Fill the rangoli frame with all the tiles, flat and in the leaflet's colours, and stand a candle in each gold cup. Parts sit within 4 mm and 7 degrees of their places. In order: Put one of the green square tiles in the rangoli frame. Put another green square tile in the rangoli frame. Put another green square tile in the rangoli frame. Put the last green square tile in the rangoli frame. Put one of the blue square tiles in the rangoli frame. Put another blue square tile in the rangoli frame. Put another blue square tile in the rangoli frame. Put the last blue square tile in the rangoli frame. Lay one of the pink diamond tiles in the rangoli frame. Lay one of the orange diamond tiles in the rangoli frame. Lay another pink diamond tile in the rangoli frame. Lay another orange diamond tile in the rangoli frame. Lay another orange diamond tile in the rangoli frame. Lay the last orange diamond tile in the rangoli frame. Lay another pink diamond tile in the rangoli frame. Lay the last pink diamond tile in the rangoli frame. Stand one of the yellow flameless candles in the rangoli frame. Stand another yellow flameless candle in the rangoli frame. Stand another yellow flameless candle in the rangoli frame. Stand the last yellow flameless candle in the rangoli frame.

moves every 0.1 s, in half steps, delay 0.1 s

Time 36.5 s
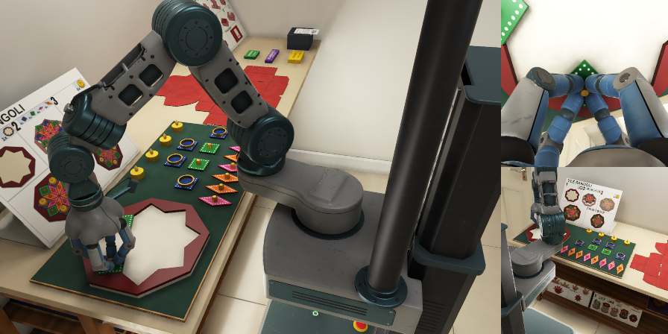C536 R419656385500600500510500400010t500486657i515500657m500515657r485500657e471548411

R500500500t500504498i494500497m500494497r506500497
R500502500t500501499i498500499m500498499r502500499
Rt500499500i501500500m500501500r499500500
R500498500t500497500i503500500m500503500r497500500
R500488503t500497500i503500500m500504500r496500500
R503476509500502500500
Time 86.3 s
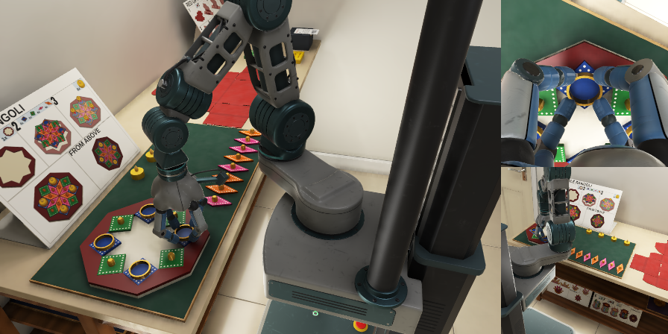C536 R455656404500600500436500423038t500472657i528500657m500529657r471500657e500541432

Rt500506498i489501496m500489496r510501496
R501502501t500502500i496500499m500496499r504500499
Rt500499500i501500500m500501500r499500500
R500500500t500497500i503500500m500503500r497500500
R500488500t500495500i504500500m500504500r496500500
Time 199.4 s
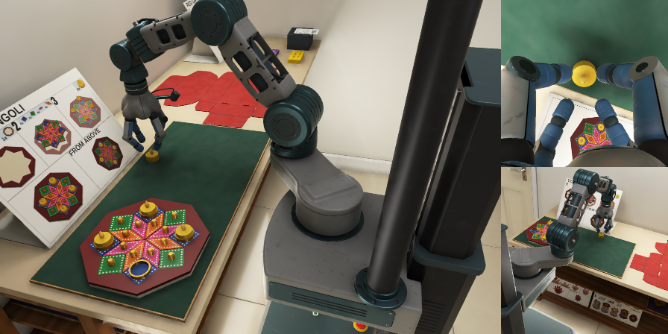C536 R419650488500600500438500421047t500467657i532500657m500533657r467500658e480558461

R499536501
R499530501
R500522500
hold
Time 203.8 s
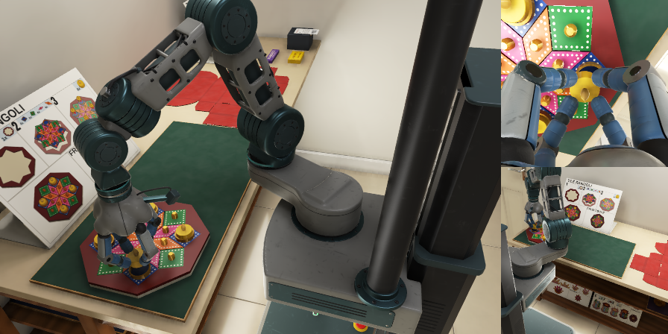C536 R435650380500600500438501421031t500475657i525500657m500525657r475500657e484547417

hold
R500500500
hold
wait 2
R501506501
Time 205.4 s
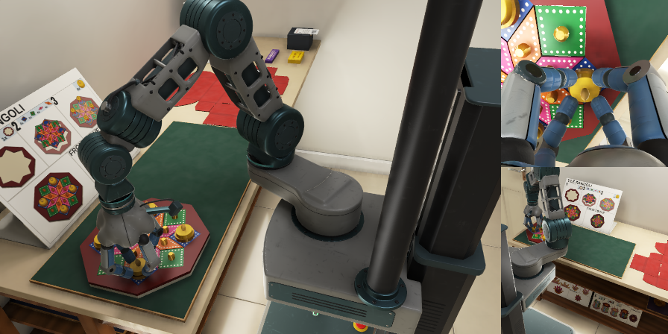C536 R435654380500600500438500421033t500474657i526500657m500526657r474500658e482547416

R500490500t500489500i511500500m500510500r489500500
R500476500t500477500i522500500m500522500r478500500
R501454501t500478500i522500500m500522500r478500500
R503438503t500486500
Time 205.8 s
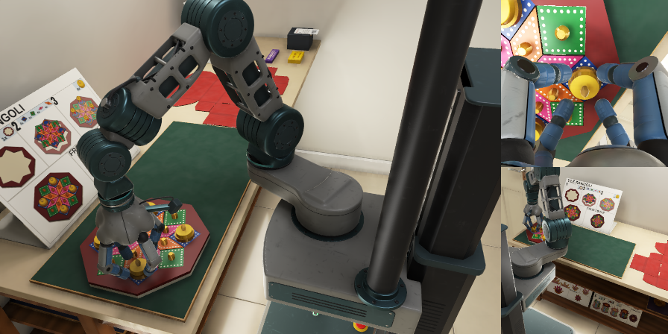C536 R435650380500600500438500421065t500457657i541500658m500541658r459500658e485546417

R515430519
R529428536
R539426546
R540424547
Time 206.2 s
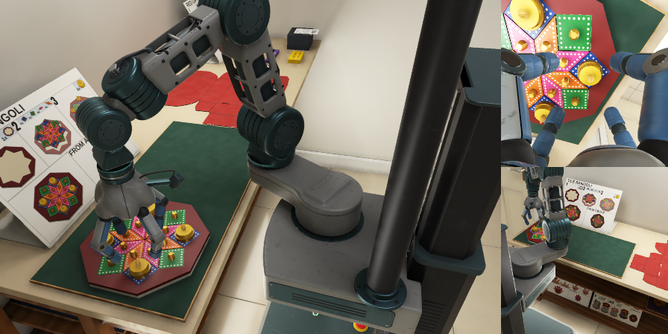C536 R438638384499600500438499421084t500448657i552500658m500552657r449500658e492543423

R539422546
R536424543
R529432536
R522444526
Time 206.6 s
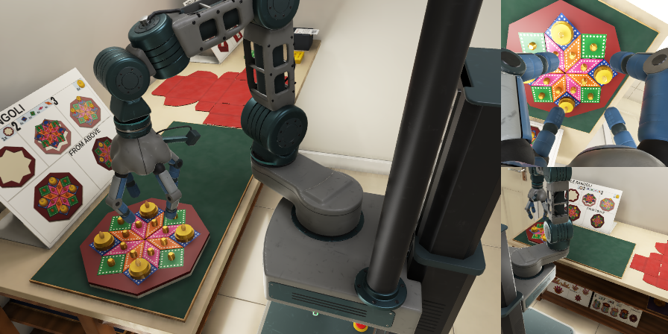C536 R447619394499600499438499421085t500448657i552500657m500552657r448500658e507541435

R512462516
R504476507
hold
hold
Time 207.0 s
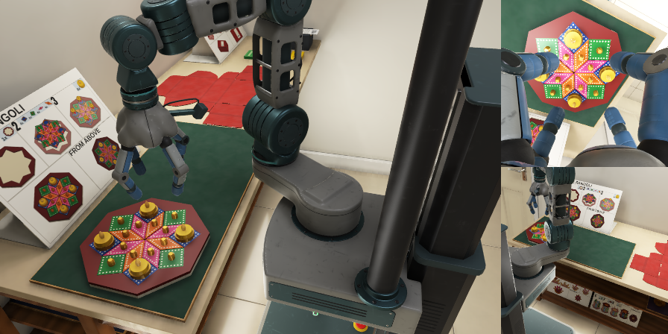C536 R449612397499600500438499421085t500448657i552500657m500552657r448500658e510541437

R501500499
hold
hold
hold
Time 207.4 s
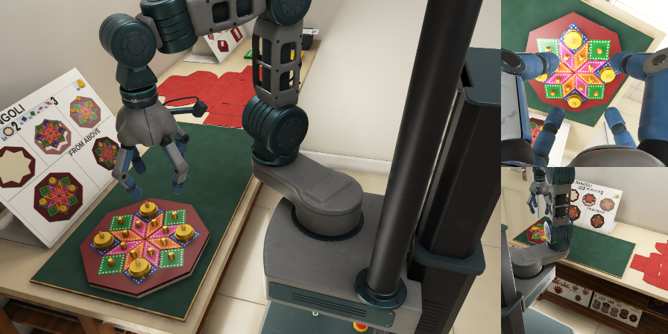C536 R450612397500600500438500421085t500448657i552500657m500552657r448500658e510541437

hold
hold
hold
hold
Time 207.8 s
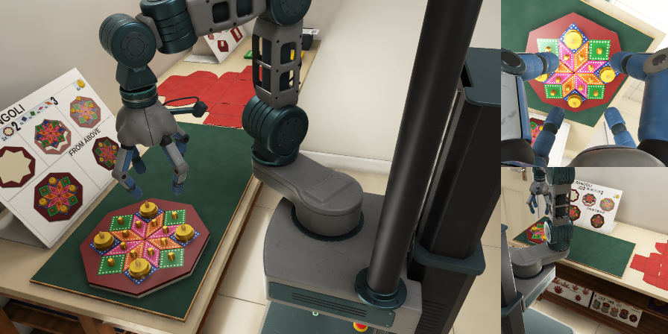C536 R450612397500600500438500421085t500448657i552500657m500552657r448500658e510541437

hold
hold
hold
hold
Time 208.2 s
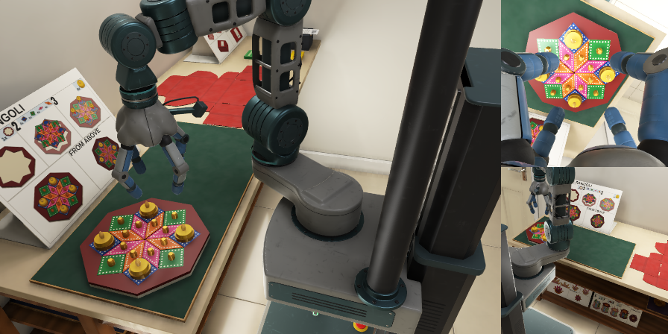C536 R450612397500600500438500421085t500448657i552500657m500552657r448500658e510541437

done
